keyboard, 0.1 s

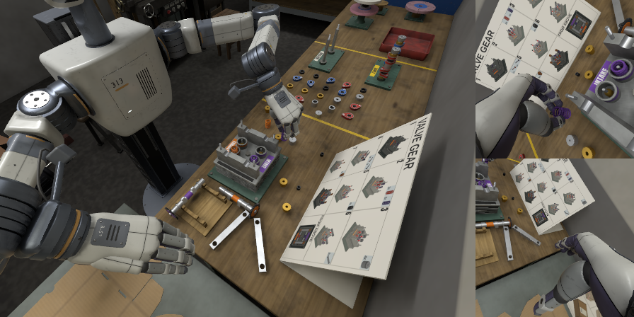R -170 405 112, 0 100 0, 100 0 6, 96, tips 15 -12 123, 21 106 124, 4 106 125, -13 107 122, -28 104 102. L 113 522 485, 17 98 11, -55 0 84, 14, tips 15 -33 125, 24 -61 125, 6 -62 126, -10 -41 61, -21 -40 55. Camera 657, -5 80 60, 100 6 0

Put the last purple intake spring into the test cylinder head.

L> a6 r21 s3 e1 x14 index 0 1 -1 ring 0 0 -1
